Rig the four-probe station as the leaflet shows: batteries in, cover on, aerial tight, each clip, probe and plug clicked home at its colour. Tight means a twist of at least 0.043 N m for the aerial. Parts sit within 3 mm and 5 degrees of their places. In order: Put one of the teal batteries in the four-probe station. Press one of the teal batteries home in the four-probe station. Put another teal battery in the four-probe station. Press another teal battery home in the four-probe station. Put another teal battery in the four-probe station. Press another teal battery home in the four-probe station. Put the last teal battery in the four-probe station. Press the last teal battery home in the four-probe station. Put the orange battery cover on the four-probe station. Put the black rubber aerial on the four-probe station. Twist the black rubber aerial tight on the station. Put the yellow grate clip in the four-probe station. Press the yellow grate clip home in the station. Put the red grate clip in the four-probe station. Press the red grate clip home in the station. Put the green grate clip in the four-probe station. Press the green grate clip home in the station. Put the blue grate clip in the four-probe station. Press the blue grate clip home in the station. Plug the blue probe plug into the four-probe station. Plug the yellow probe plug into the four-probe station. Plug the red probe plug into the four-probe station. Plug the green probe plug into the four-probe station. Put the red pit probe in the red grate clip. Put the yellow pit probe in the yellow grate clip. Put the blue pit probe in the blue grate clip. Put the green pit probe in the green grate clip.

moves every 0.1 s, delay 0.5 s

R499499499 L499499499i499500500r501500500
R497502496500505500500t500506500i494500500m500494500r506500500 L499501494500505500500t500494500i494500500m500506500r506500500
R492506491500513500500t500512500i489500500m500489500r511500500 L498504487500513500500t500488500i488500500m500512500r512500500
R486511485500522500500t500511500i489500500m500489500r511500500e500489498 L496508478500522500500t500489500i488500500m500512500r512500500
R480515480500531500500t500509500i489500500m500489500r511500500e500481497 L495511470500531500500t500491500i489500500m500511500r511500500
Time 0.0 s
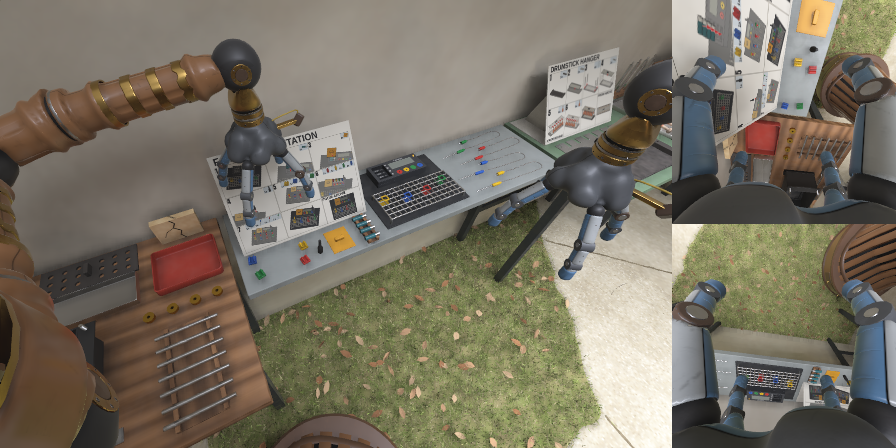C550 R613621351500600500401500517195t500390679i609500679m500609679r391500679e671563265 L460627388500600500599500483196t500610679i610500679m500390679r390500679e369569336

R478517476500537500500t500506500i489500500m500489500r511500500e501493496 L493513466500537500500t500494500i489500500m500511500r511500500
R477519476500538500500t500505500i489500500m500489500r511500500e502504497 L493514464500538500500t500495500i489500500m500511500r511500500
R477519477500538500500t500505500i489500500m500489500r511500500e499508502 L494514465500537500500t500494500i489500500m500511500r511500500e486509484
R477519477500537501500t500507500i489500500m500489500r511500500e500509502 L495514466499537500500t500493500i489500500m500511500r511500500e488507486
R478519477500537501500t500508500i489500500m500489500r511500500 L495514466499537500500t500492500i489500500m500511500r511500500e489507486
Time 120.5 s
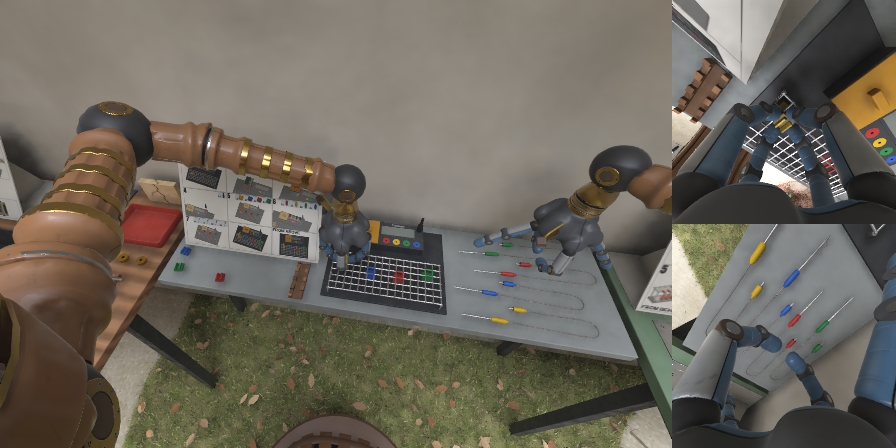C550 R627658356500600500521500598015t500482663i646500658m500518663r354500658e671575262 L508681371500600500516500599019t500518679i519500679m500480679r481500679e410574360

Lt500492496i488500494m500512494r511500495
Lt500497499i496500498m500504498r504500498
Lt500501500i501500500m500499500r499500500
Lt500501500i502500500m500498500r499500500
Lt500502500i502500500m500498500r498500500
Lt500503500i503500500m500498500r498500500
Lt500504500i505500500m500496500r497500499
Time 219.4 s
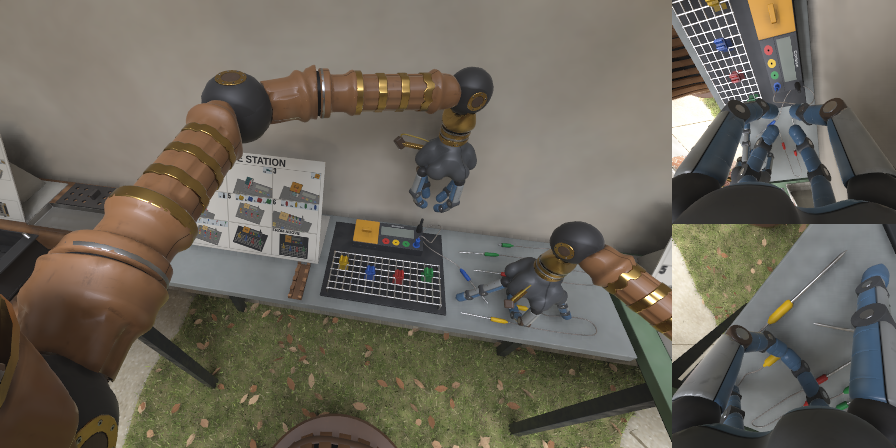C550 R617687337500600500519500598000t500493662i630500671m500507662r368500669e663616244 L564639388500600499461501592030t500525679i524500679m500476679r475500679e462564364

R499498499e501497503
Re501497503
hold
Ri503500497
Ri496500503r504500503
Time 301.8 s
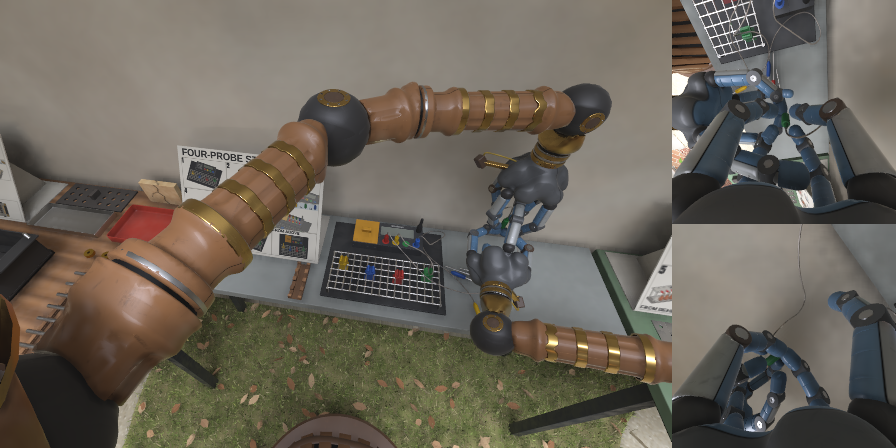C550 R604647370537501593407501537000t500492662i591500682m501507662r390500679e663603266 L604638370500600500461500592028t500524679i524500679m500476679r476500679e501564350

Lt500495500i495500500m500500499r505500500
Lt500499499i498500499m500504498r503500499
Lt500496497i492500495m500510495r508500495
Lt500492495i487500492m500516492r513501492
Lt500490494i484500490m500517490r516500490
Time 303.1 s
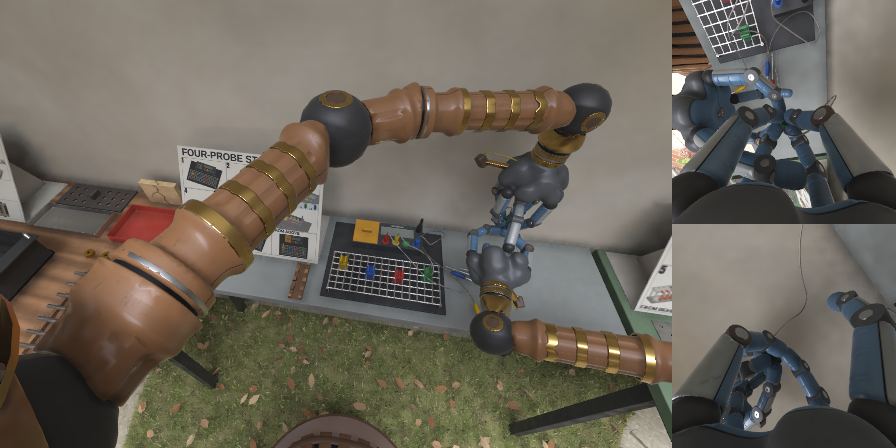C550 R604647370537501593407501537000t500492662i590500682m501507662r390500679e663603266 L604638370500600500461500592007t500513678i513500678m500487679r487500679e501564350

Ri533500488r478500488
Rt500499500i525500487r479500487
R498500499i524500486r486500490
R497502497i517500488m499500500r494500496 L499493499
R496503493r494500495 L499487499
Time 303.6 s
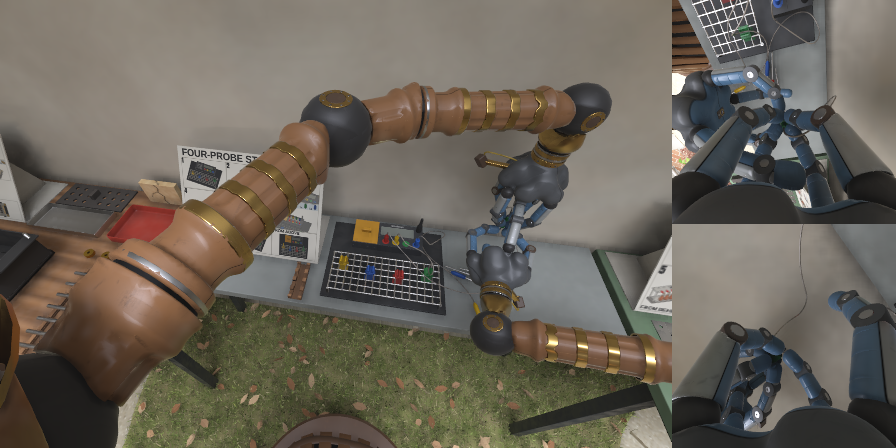C550 R604647370537501593407501537010t500484662i604500680m500514662r383500676e663603266 L604638370500600500461500592007t500513678i513500678m500487679r487500678e501564350

R495503488501500499500i505500495r494500495 L498484499
R492502482i503500497r495500495e499514485 L498485498
R488501474e499521475 L498491498
R486499468r497500497e499519475 L499496498
R487499471r497500497e499517476 L499499499
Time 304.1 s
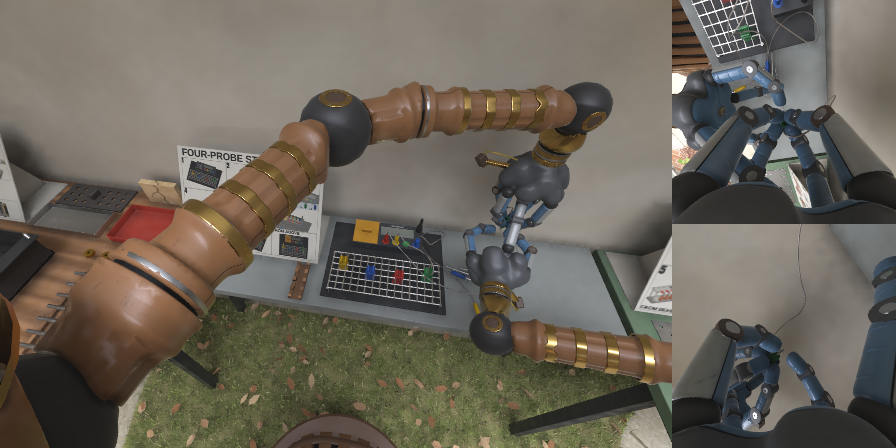C550 R604648370537501593407501537017t500482663i642500661m500518663r360500663e663604265 L604636370500600501461500592007t500513678i513500678m500487679r487500678e501563350

R490500478r497500497e497518474
R494500488r497500497e498512482
R497499496r497500497
Rr497500497
Rr497500497
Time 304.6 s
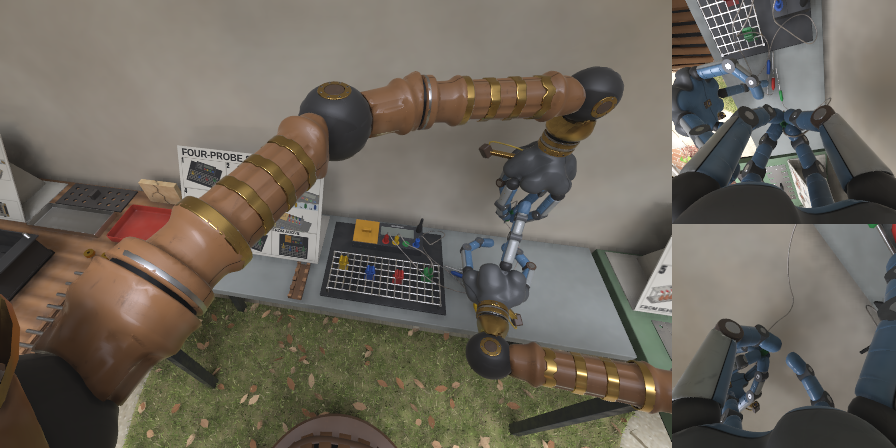C550 R599649357537501593407501537017t500482663i645500657m500518663r358500661e662613254 L604631370500600500461500592007t500513678i513500678m500487679r487500678e501561350

Rr497500497 L498497499
Rr497500497 L495488499i475499484r525499483
L492477500500499500500e498487500
Rr495500496 L487462503500498500500e494480502
L483451504500498500500e491476503
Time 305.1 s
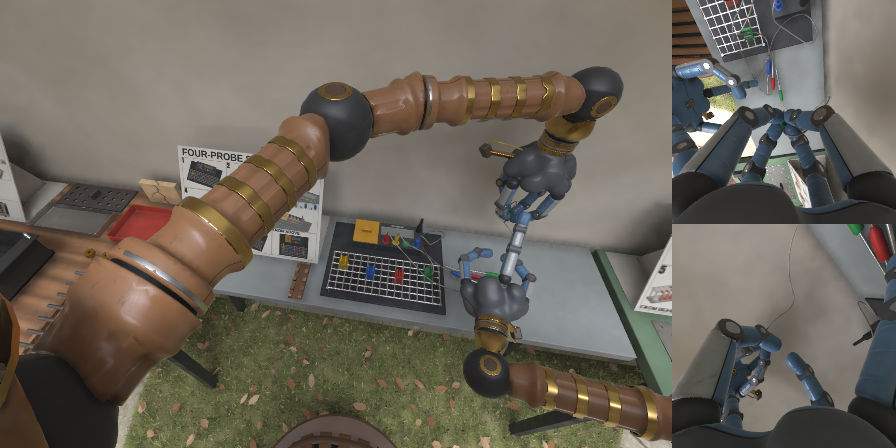C550 R597649353537500593407501537017t500482663i645500657m500518663r361500663e661617250 L604631370500600500461500592007t500513678i513500678m500487679r487500678e501561350

L480444504500498500500e489471502
Rr495500496 L475446506500497500500e485472503
Rr495500496 L462460510500497500500
L448478515499497500500
L439493518499497501500e448499518
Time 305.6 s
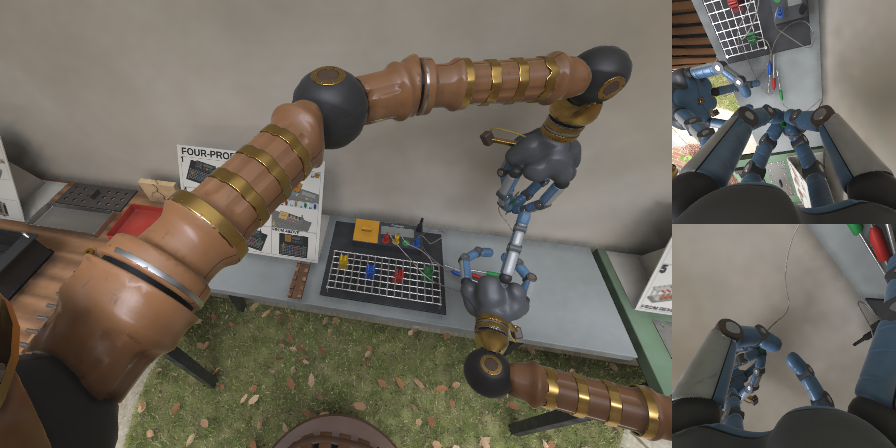C550 R597649353537500593407501537017t500482663i645500657m500518663r362500664e661617250 L600619371500600501459500591007t500513678i513500678m500487679r487500678e496553352

L440502518499497501500e448501515
Rr498500498 L452522514499497500500e456510512
L466542509499497500500
L479555505500497501500
Rr497500497 L487559503500497501500e491534506
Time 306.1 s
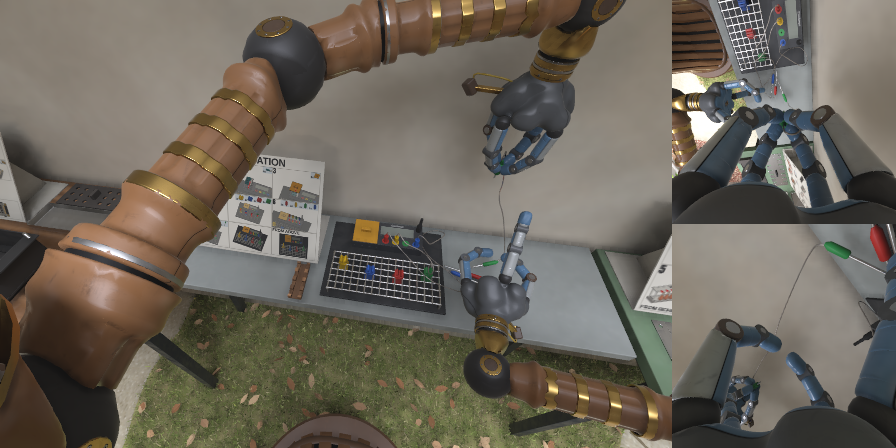C550 R597649353537500593407501537017t500482663i645500657m500518663r355500659e661617250 L581599377501600501454499589007t500513678i513500678m500487679r487500678e474543360

L490562501500497500500e491532504
L490561501500497500500e493533503
Re500501500 L489561501500497500500e494534502
L490560502501497499500e493534500
L490557501501497499500e496533500
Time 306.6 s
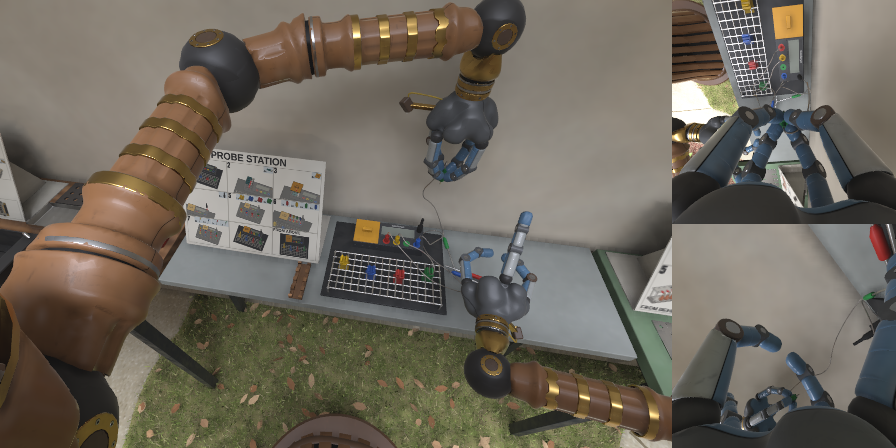C550 R597649353537500593407501537017t500482663i645500657m500518663r356500660e662616250 L562618383501600501449499586007t500513678i513500678m500487679r487500678e458555365

L492548501e498525499
L493538501500498500500
L495523500
L496511499
L498503499
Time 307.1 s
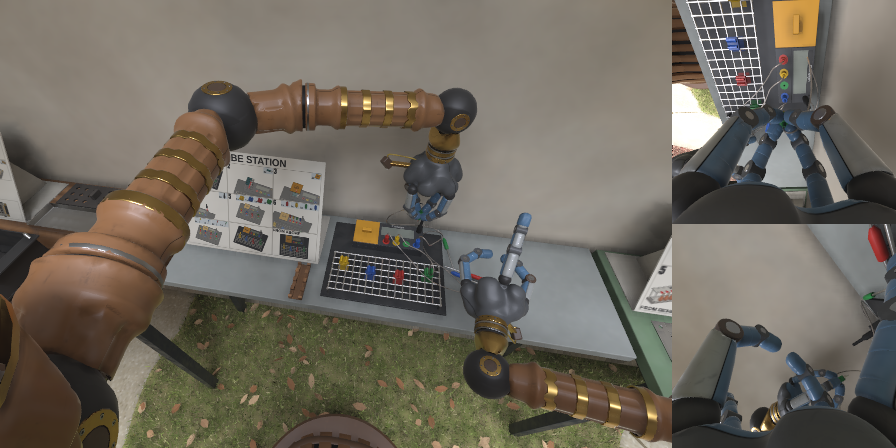C550 R597649353537500593407501537017t500482663i645500657m500518663r356500660e662617249 L557652385500600501445500583007t500513678i513500678m500487679r487500678e454573365

hold
hold
hold
Rt500489508i496500504m500511508r502500501
Rt500464518i484500512m500536518r513500509
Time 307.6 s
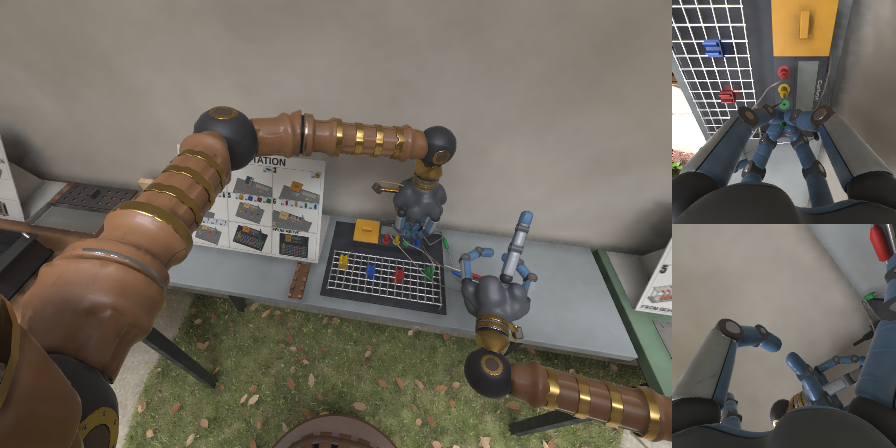C550 R597648353537500593407501537017t500482663i645500657m500518663r356500660e662617249 L554667385500600501443500582007t500513678i513500678m500487679r487500678e453579365

Rt500435519i472500518m500571519r524500515
Rt500431509i469500517m501576508r526500513
Rt500448499r518500507
Rt500470495i489500505m500529495
Rm500512497
hold
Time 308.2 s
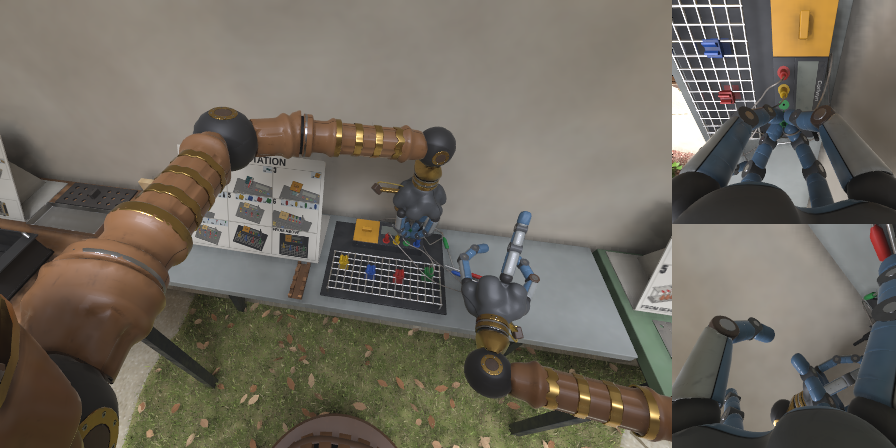C550 R597648353537500593407501537086t500446681i631500668m499552681r372500672e662617249 L555667385500600501443500582007t500513678i513500678m500487679r487500678e453579365

Rt500506499i496500500m500499499r503500500
Rt500514500i491500500m500492500r508500500 L499504499
Ri488500500m500489500r512500500 L498510499
Rt500508500i489500500m500489500r511500500 L498511499501500499500
Rt500504500i489500500m500489500r511500500 L498509500
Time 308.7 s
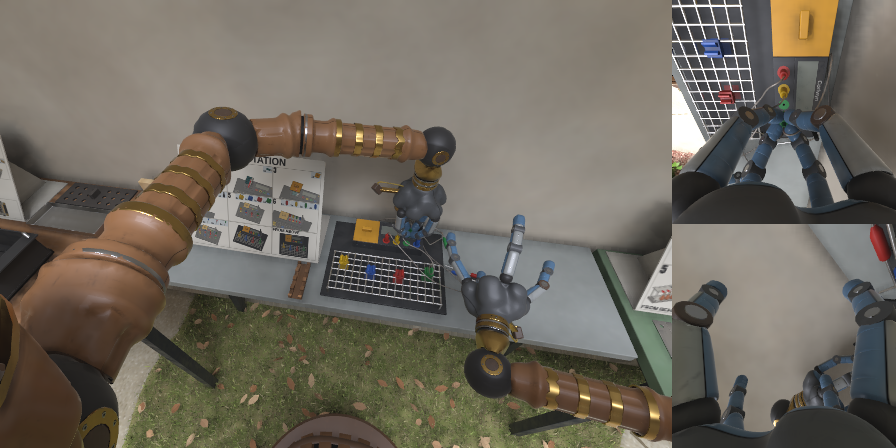C550 R597648353537500593407501537195t500390679i610500679m500609679r390500679e662617249 L555667385500600501443500582007t500513678i513500678m500487679r487500678e453579365

Rt500504500i489500500m500489500r511500500 L499507499
Rt500504500i489500500m500489500r511500500 L499505499
Rt500506500i489500500m500489500r511500500 L499504499
Rt500507500i489500500m500489500r511500500 L499504499
Rt500508500i489500500m500489500r511500500
